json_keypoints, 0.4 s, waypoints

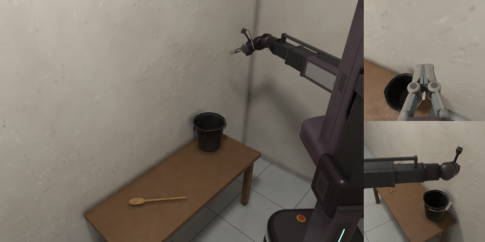R 741 395 585, 28 87 -40, 95 -31 0, 0. Camera -810 659 1188, 83 2 -56, -1 -100 -4
{"arm": {"points": [707.3, 290.1, 633.2, 731.6, 397.8, 585.1, 750.7, 391.7, 585.2]}}

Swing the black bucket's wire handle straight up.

{"arm": {"points": [707.6, 291.0, 540.2, 731.9, 398.6, 491.8, 750.9, 392.5, 491.9]}}
